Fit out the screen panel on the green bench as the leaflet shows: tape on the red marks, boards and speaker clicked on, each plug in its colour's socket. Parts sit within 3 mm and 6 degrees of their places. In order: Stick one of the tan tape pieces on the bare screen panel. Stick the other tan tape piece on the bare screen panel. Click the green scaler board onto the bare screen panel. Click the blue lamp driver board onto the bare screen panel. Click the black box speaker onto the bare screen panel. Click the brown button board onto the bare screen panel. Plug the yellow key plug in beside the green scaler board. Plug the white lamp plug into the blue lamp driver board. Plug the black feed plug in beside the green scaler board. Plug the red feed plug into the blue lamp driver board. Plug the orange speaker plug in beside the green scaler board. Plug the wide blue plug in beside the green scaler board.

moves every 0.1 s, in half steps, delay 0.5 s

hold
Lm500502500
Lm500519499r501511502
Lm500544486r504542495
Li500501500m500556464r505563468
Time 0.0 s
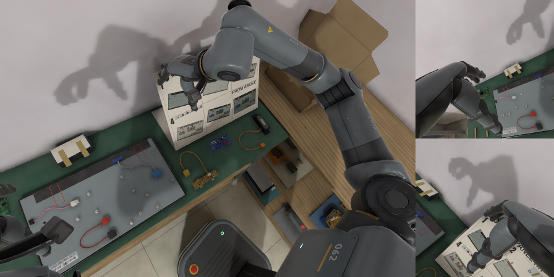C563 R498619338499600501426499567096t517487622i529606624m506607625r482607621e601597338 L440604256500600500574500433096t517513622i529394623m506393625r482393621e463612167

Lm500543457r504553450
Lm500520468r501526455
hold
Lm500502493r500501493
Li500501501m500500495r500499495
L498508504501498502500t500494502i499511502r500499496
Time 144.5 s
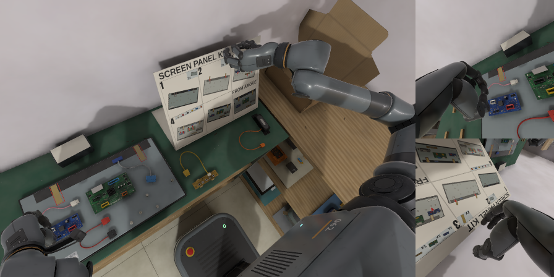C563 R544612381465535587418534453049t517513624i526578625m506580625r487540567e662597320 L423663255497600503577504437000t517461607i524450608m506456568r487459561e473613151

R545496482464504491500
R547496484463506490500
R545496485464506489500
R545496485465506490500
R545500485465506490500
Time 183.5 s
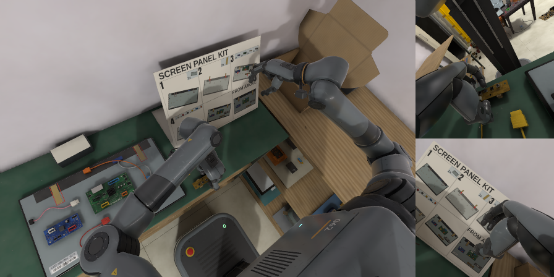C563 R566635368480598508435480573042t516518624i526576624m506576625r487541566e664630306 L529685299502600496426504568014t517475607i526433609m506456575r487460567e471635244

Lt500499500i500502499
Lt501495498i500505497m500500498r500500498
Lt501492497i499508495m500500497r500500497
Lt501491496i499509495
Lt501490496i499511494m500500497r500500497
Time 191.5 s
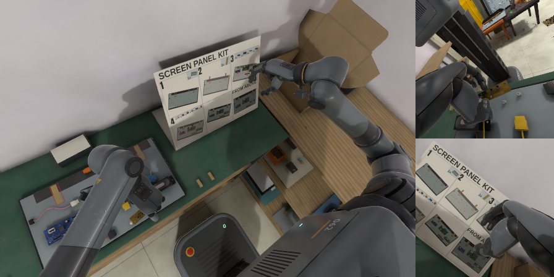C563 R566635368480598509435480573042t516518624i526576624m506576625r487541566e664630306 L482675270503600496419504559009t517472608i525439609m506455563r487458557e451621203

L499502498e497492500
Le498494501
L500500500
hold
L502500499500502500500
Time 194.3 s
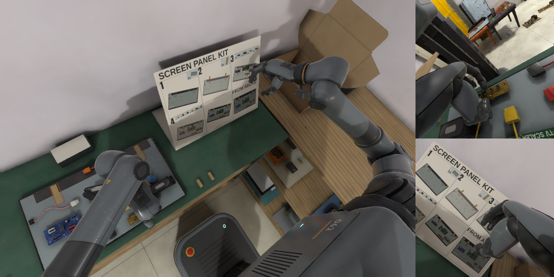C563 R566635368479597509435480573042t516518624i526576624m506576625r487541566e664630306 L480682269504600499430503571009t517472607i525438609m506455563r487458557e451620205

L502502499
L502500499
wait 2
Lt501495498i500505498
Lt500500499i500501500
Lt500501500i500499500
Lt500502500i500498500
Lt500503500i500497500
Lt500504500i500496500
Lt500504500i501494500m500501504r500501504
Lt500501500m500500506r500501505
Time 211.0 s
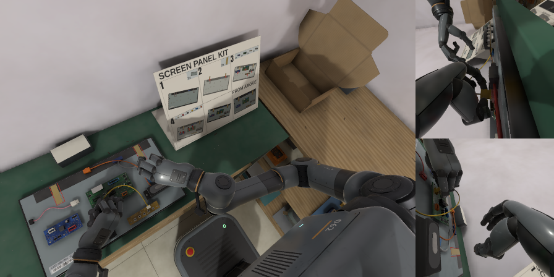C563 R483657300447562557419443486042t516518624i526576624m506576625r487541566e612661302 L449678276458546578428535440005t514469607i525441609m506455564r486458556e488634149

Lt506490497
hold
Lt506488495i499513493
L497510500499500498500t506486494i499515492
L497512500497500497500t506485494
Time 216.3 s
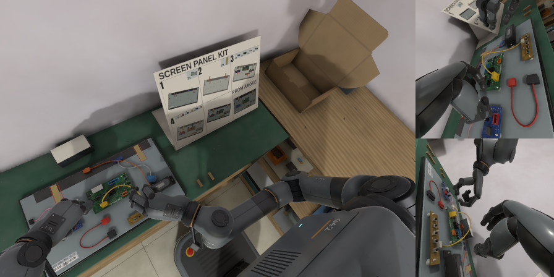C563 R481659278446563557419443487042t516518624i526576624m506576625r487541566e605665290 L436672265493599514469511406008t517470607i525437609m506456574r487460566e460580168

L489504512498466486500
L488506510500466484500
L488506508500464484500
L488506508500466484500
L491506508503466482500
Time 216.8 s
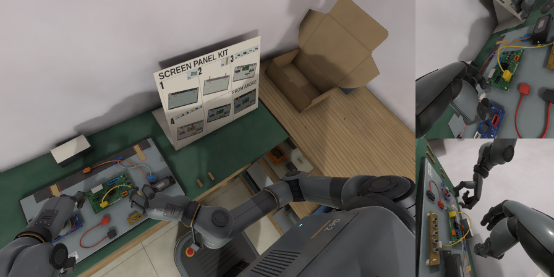C563 R481659278446563557419443487042t516518624i526576624m506576625r487541566e605666290 L433673268501600508503508400009t517471608i525436609m506456575r487460566e459582168

L491506508503468482500
L490508506503468482500
L491506508504466480500
L491506508504468480500
L491508508504468483500
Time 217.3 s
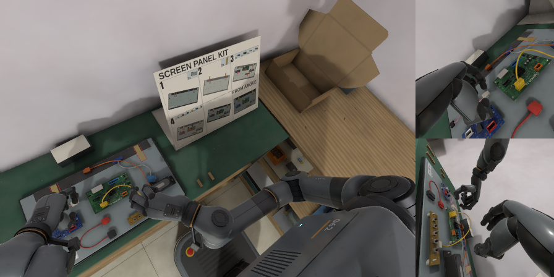C563 R481659278446563557419443487042t516518624i526576624m506576625r487541566e605666290 L430675270513599510535505407009t517471608i525436609m506456575r487460566e459589167

L492508506504468483500
L492506506504470483500
L494504505504476486500
L497504503502484490500
L498502501500492494500
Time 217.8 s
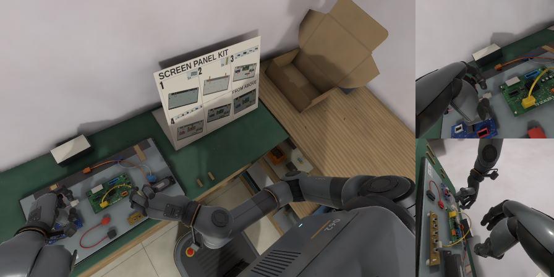C563 R481659278446563557419443487042t516518624i526576624m506576625r487541566e605666290 L428677273526595520562499422009t517472608i525436609m506456575r487460566e459598165

hold
hold
hold
L502512499498498501500
L502524496498496501500
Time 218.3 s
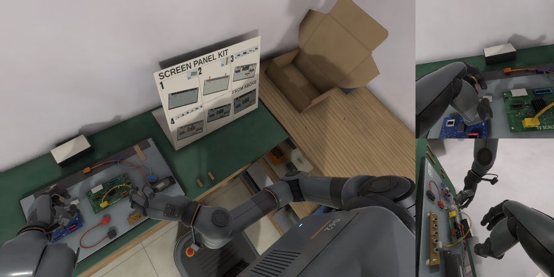C563 R481659278446563557419443487042t516518624i526576624m506576625r487541566e605666290 L426678274532590529578492437009t517472608i525436609m506456575r487460566e460605164

L500526497
L496520501
L492510506
L491504508
L491508508
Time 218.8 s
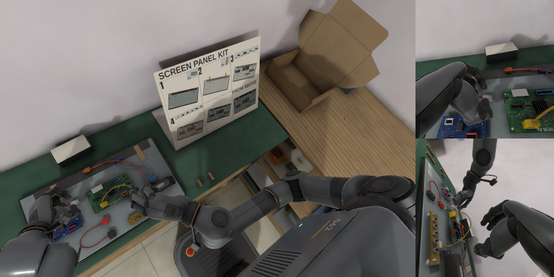C563 R481659278446563557419443487042t516518624i526576624m506576625r487541566e605666290 L426681274532590529579492439009t517472608i525436609m506456575r487460566e461608164

L492510506
hold
L497508500t498499500
hold
Lr500500501
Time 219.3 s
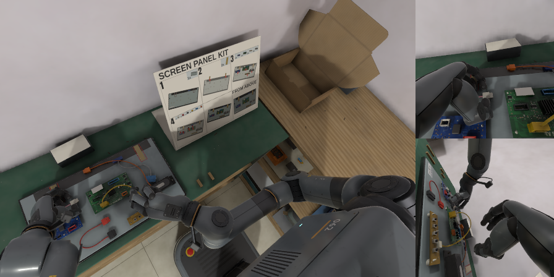C563 R481659278446562557419443487042t516518624i526576624m506576625r487541566e605666290 L424684275532590529579492439009t518472608i525436609m506456575r487460566e460611165

hold
L497508503501498502500t497499500
L494508505501496502500
L494510505
L493514504
L494514502t498498500
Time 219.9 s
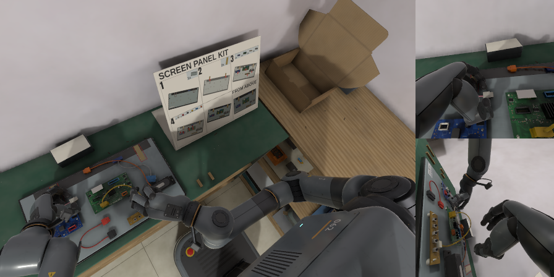C563 R481659278446562557419443487042t516518624i526576624m506576625r487541566e605666290 L424684276532590529579492439009t519472608i525436609m506456575r487460567e460612166

Lt498497500
hold
hold
L497508500t497496500
L499502498
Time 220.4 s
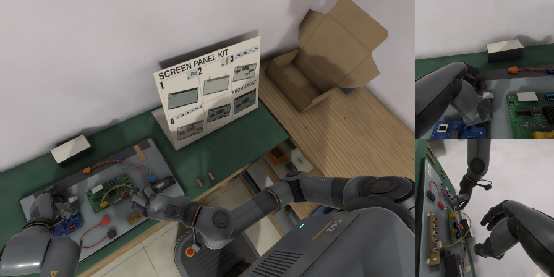C563 R481659278446562557419443487042t516518624i526576624m506576625r487541566e605666290 L423684277530590530580493441010t517473607i525436609m506456575r487460567e460614167

L503500497499502498500
L506500498499504498500t499497500
L506504498
L503508497
R499500498 L502508499
Lt500502501r500500499
hold
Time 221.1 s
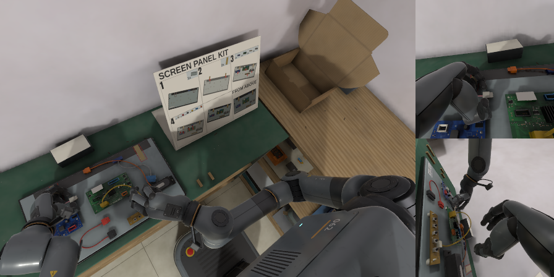C563 R481659278447563557419443487042t516518624i526576624m506576625r487541566e605666290 L424684276531590529579492440007t516469607i525436609m506456575r487460567e460612166

Lt501503501
R501500502 Lt501500501i500503500
Lt501497501i500505500
hold
L503508500i499505500
Lt500502501i500501500
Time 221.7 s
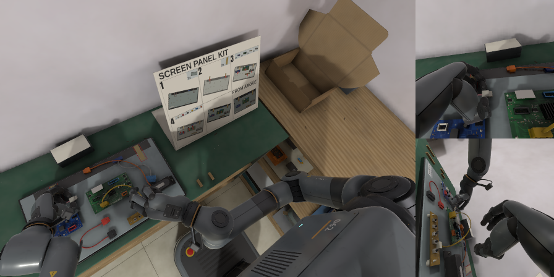C563 R481659278446562557419443487042t516518624i526576624m506576625r487541566e605666290 L424684276531590529579492439006t516469607i525436609m506456575r487460567e460612166

Lt501500500i500503499m500500499
Lt501497499i500505497m500500497r500500497
Lt501496499i500506497
Lt501495499m500500497r500500497
Lm500500497r500500497
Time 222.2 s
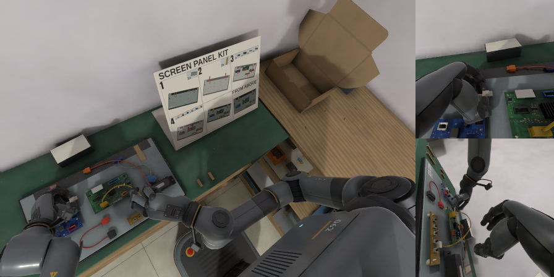C563 R481659278446562557419443487042t516518624i526576624m506576625r487541566e605666290 L424684276531590529579492439003t517468607i525441610m506456575r487460566e460613166

Lm500500497r500500497
Lm500500497r500500497
Lm500500497r500500497
L501502502
L501498502m500500497r500499498
L501490502
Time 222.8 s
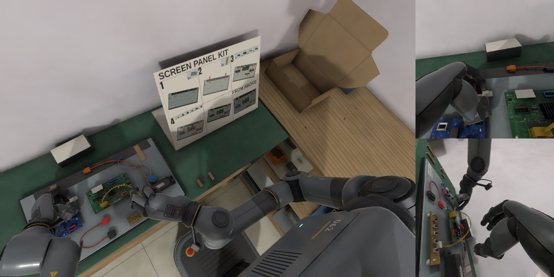C563 R481659278446562557419443487042t516518624i526576624m506576625r487541566e605666290 L424684276531590529579492439002t517468606i525442609m506456570r487460562e460613166

L500484500t501497499i500504498m500500497r500499498
L500480500t500498500i500503499m500499498r500499499
L500480500t500499500i500502499m500500501r500499501
L500484497m500500503r500500502
L499486498r500500503
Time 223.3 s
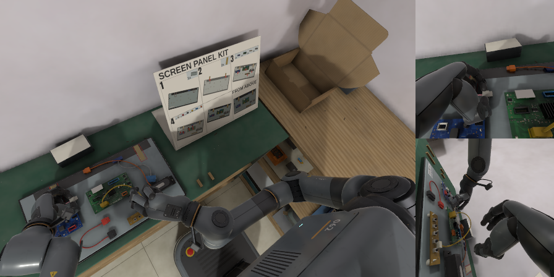C563 R481659278446563557419443487042t516518624i526576624m506576625r487541566e605666290 L424684276532590529579492439002t517467607i525442609m506456566r487459558e460612166

L500492500m500500502r500501502
R500500500
hold
L501500502
L502500499499502498500
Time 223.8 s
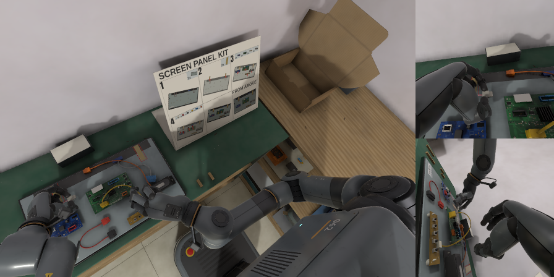C563 R481659278446563557419443487042t516518624i526576624m506576625r487541566e605666290 L424679276532590529579492439003t517468607i525442609m506456566r487458559e460608165

L502496487499510498500
L501490473499518498500
L503490463499524498500
L503494461499526498500
L502498459496526498500
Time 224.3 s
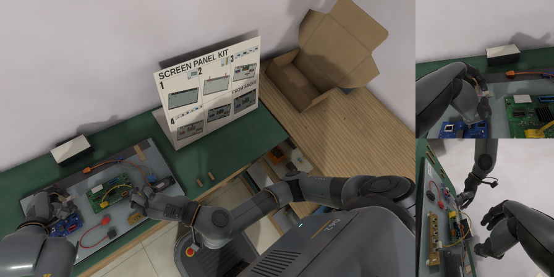C563 R481659278446563557419443487042t516518624i526576624m506576625r487541566e605666290 L425678276532590528579491439003t517468607i525442609m506456568r487459560e460607166

L500500460496526498500
L501504470499520498500
L504510480499514498500
L502508490
hold
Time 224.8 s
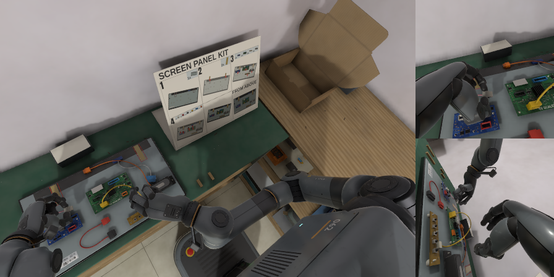C563 R481659278446562557419443487042t516518624i526576624m506576625r487541566e605666290 L426677266538590519564489424003t517468607i525442609m506456568r487459560e459593165

L500500500
hold
hold
L500502500
L502506499
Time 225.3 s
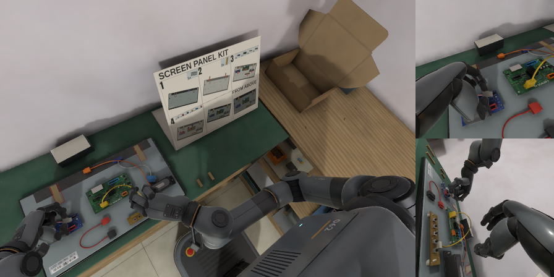C563 R481659278446563557419443487042t516518624i526576624m506576625r487541566e605666290 L426678262541590514555488417003t517468607i525442609m506456568r487459560e460594164

L502506499
L500506500
L500506500
L500508500
L500510500
hold
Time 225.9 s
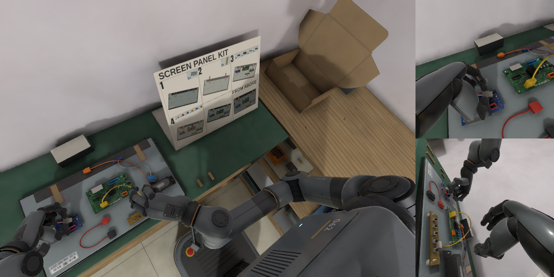C563 R481659278446563557419443487042t516518624i526576624m506576625r487541566e605666290 L426679261541590514555488417003t517468607i525442609m506456568r487459560e460594164

hold
L502504499
Lt501497499i500501500m500500501
hold
L500500500t501496499i500502500
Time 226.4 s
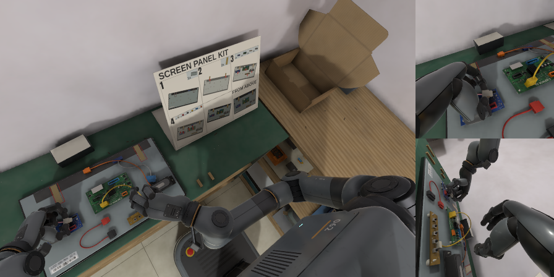C563 R481659278446562557419443487042t516518624i526576624m506576625r487541566e605666290 L426680261541590514555488417003t517468607i525442608m506456568r487459560e460596164

L500488500500504500500i500503499m500500498r500499499
L500476500500508503500m500500497r500499498
L496478498499516511500i500503499
L493488498500524516500t501498499i500502499m500500499e500498500
L493494498500524516500m500500501r500501501e500502500
L493496498500520513500m500500502r500501502
L496498498501516510500
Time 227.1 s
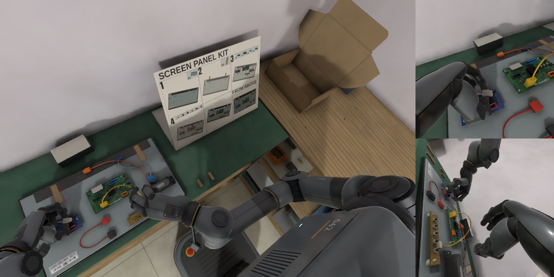C563 R481659278446563557419443487042t516518624i526576624m506576625r487541566e605666290 L426678261541591513553488416002t517467607i525442609m506456567r487458559e460594164

L496496498501514510500
L496496498499516508500
L496498498499516508500
L496498498501514510500
L496496498501514510500
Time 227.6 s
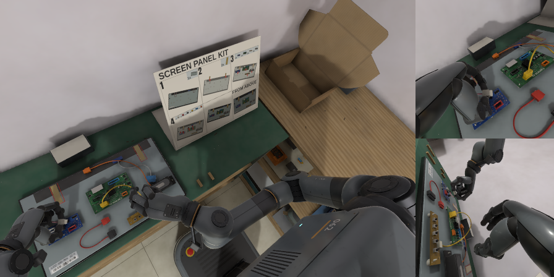C563 R481659278446563557419443487042t516518624i526576624m506576625r487541566e605665290 L424676260530595506536494407002t518468607i525442609m506456567r487459560e460595164

L497496500501516510500
L497498500502516512500
L496498498502514512500
L497498497502514512500
L497498497502514512500
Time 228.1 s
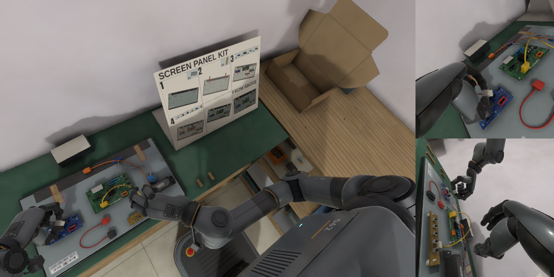C563 R481659278446563557419443487042t516518624i526576624m506576625r487541566e605665290 L422675260522598502523497403002t518468607i525442609m506456568r487459560e460596164

L499498498505514512500
L499498498505512512500
L497498497503512513500
L496496498506512513500
L499498498506512513500e505496493
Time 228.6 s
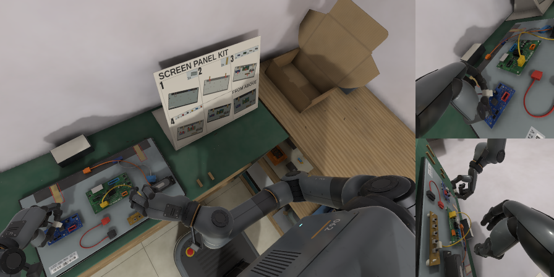C563 R481659278446563557419443487042t516518624i526576624m506576625r487541566e605665290 L421675259511599501509500400002t518468607i525442609m506456568r487459560e460597163

L500498497506510513500
L500498497508510512500
L500498497508510512500
L499498498509508513500
L499500498509508513500
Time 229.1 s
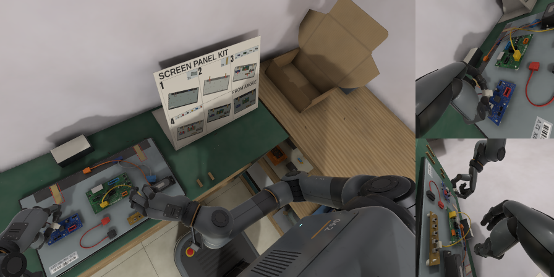C563 R481659278446563557419443487042t516518624i526576624m506576625r487541566e605665290 L420674259500600505497505400003t518468607i525442609m506456568r487459560e462597161

L500500497509508513500
L500498497512508514500
L500500497510508512500
L500500497510508512500
L499498498509508513500
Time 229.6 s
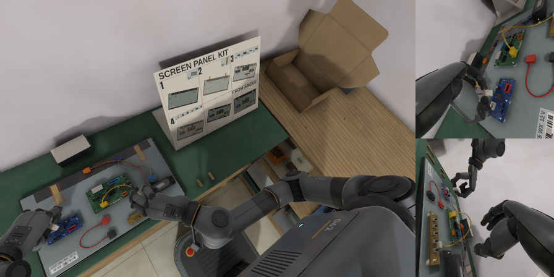C563 R481659278446563557419443487042t516518624i526576624m506576625r487541566e605665290 L420674259488598513487512402003t518468607i525442609m506456568r487459560e464599158

L500500497510508515500
L500500497512508514500
L500500497510508512500
L500500500510508512500
L500500500509506513500
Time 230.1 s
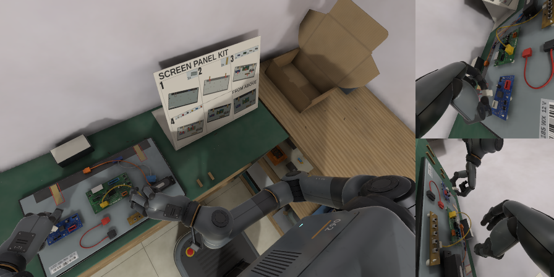C563 R481659278446563557419443487042t516518624i526576624m506576625r487541566e605665290 L419674258477594524478519404002t518468607i525442609m506456568r487459560e468605153

L500500497509506513500
L500500497510508512500
L500500497510508512500e519528492
L499500498510508515500
L499500498510508515500
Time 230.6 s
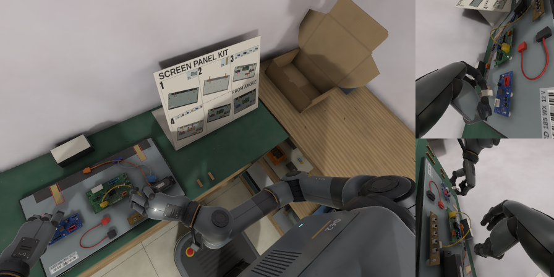C563 R481659278446563557419443487042t516518624i526576624m506576625r487541566e605665290 L419674258468588535468524408002t518468607i525442609m506456568r487459560e473612150

L499500498510508512500
L500500497510508512500
L499500498510508512500
L499500498510508512500
L499502498509508513500
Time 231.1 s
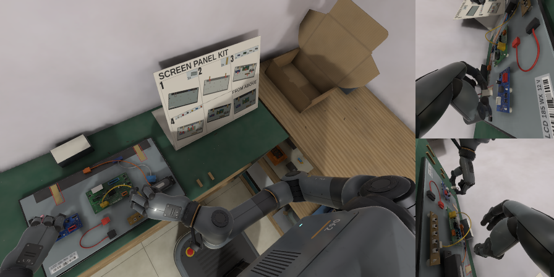C563 R481659278446563557419443487042t516518624i526576624m506576625r487541566e605665290 L418673258460579546458528414002t518468607i525442609m506456568r487459560e479621148

L499502498509506513500
L499500498510506512500
L499500498510508512500
L499500498510508515500
L499502498510508515500
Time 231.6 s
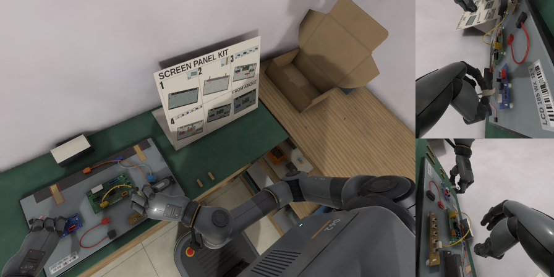C563 R481659278446563557419443487042t516518624i526576624m506576625r487541566e605665290 L418673258455569556448530420003t518468607i525442609m506456568r487459560e485631149

L499502498514512517500
L497502497515514521500
L497508497513510518500
L499512498509506511500
hold
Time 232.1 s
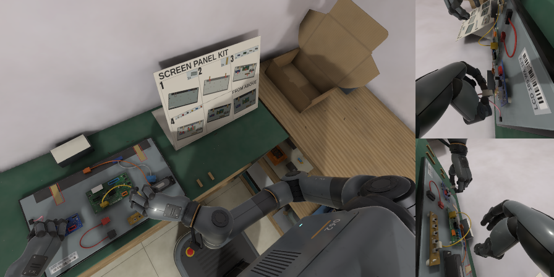C563 R481659278446563557419443487042t516518624i526576624m506576625r487541566e605665290 L417673258451557566438530427003t518468607i525442609m506456568r487459560e490639152

hold
hold
L500502500498500501500t500497499i500503499m500500501e496494495
L501502502498500504500t500496499i500504499m500501500
L501504502m500500499r500499499
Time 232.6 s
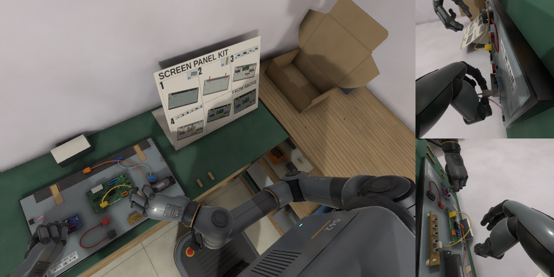C563 R481659278446563557419443487042t516518624i526576624m506576625r487541566e605665290 L417674258450543575429529436003t518468607i525442609m506456568r487459560e494647156

L502504499m500500498r500499498
L500504500m500499498
L500504500i500504498
L500506500r500500499
Lm500500499
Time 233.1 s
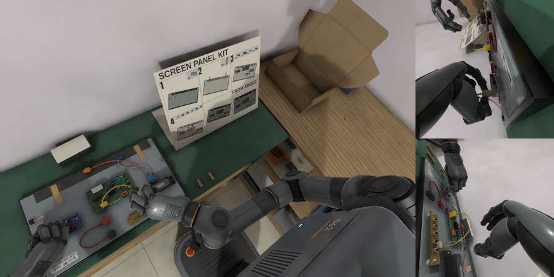C563 R481659278446563557419443487042t516518624i526576624m506576625r487541566e605666290 L417675258449543575428527436002t517467607i525442609m506456568r487459560e493646156

L499504498t502496498
Lt502495498i500505497m500500499
Lt502494498i500506497m500500499r500499499
Lt502494498i500507496
Lt502492497i499509495
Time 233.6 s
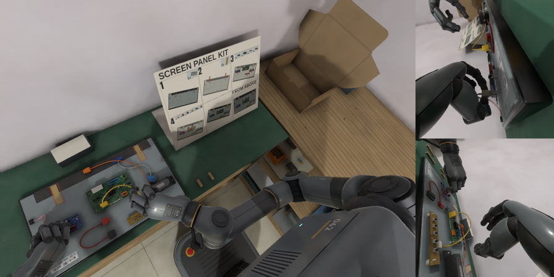C563 R481659278446562557419443487042t516518624i526576624m506576625r487541566e605666290 L417676258449543575428527436002t516467607i525442610m506455566r487458558e494647156

L499504498502500496500t503487494i499514492
L499504498505500493500t503486493i499514491
L497504497506498492500i499515491
L497506497505496490500m500499499
L497506497504500492500
L496506498503506495500
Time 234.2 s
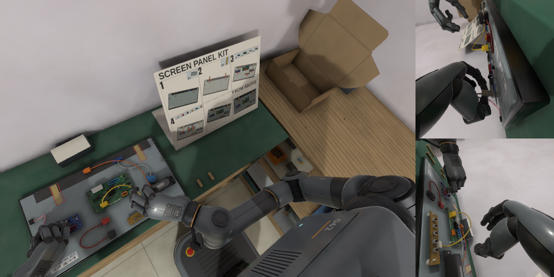C563 R481659278446562557419443487042t516518624i526576624m506576625r487541566e605666290 L417676258449543575428527436001t517466607i525442609m506456564r486457557e494647156

L496506498502504496500
L496506498502498499500
hold
hold
hold
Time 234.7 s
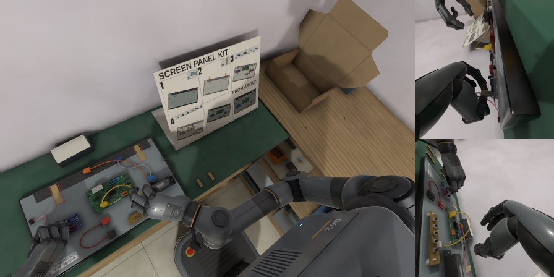C563 R481659278446562557419443487042t516518624i526576624m506576625r487541566e605666290 L417676258452543577431535437000t515464605i525443609m506455563r486457557e494649158

L497506497503500495500
L497506497507500489500
L497508497507498489500t506488495r500500499
L499510496
L499512498502502496500
